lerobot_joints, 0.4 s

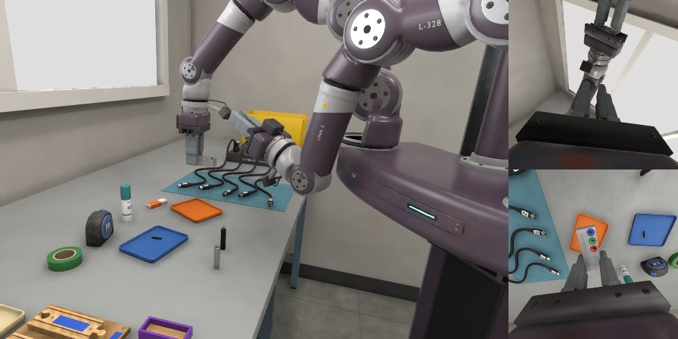R joints 37 24 32 84 0 40 -7, 396 -446 161, 1 0 -100, 51 86 0, 26. L joints -64 40 47 80 2 -99 0, 315 -320 288, 43 -82 38, 88 47 0, 16. Torso joints 789. Camera 517 390 392, -31 -90 -29, -95 31 6
{"right_j1.pos": 37.4, "right_j2.pos": 23.7, "right_j3.pos": 32.1, "right_j4.pos": 83.5, "right_j5.pos": 0.5, "right_j6.pos": 39.8, "right_j7.pos": -7.0, "right_grip.pos": 27, "left_j1.pos": -64.1, "left_j2.pos": 39.8, "left_j3.pos": 46.5, "left_j4.pos": 80.0, "left_j5.pos": 1.8, "left_j6.pos": -98.8, "left_j7.pos": -0.5, "left_grip.pos": 17, "t1.pos": 788.7}

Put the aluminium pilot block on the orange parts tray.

{"right_j1.pos": 40.9, "right_j2.pos": 35.4, "right_j3.pos": 35.4, "right_j4.pos": 77.6, "right_j5.pos": -0.6, "right_j6.pos": 30.1, "right_j7.pos": 16.1, "right_grip.pos": 16, "left_j1.pos": -64.1, "left_j2.pos": 39.8, "left_j3.pos": 46.6, "left_j4.pos": 80.0, "left_j5.pos": 1.8, "left_j6.pos": -98.9, "left_j7.pos": -0.5, "left_grip.pos": 17, "t1.pos": 788.8}
